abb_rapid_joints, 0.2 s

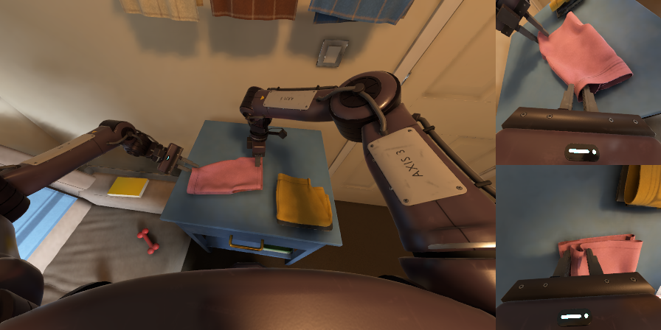R joints 99 -1 -130 55 -65 36 61, 568 -49 30, -14 0 -99, -99 5 14, 30. L joints 71 55 -86 74 -59 40 162, 528 212 37, -3 -77 -64, -77 43 -47, 16. Torso joints 681. Base. Camera 131 1 584, 60 -1 -80, -2 -100 0
T_ROB_R: MoveAbsJ [99.2,-1.0,-129.6,55.5,-64.9,36.3,61.4], vmax, fine, tool0;
T_ROB_R: g_MoveTo 29.8;
T_ROB_L: MoveAbsJ [70.7,55.1,-86.4,74.5,-59.1,40.5,162.4], vmax, fine, tool0;
T_ROB_L: g_MoveTo 16.2;
Set_torso [681.3];
Set_base [0.0,0.0,0.0];

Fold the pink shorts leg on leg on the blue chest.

T_ROB_R: MoveAbsJ [98.9,-1.6,-130.0,53.9,-64.4,36.0,61.0], vmax, fine, tool0;
T_ROB_L: MoveAbsJ [71.3,55.1,-86.9,73.1,-60.0,41.5,161.1], vmax, fine, tool0;
